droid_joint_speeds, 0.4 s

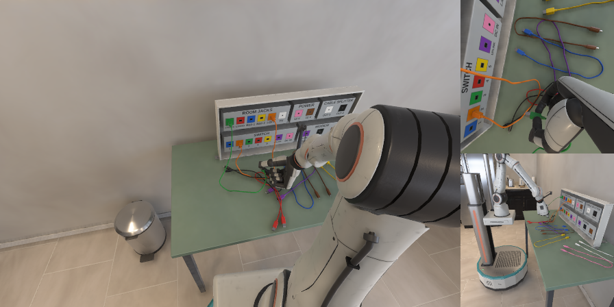R joints 24 6 129 30 46 38, 552 -38 100, 41 78 -47, 6 -54 -84, 0, tips 23 52 154, 26 80 157, 9 64 89, -15 61 79, -31 60 72. Torso joints 461. Base. Camera 22 148 731, 71 -7 -70, -10 -100 0

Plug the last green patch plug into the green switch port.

[0.21, 0.36, -0.23, 0.19, 0.62, -0.45, 1.00, 0.000, 0.000, 0.000, 0.000, 0.000, 0.000, 0.000, 0.000, 0.000, 0.000, 0.000, 0.000, 0.000, 0.000, 0.000, 0.000, 0.000, 0.000, 0.000]
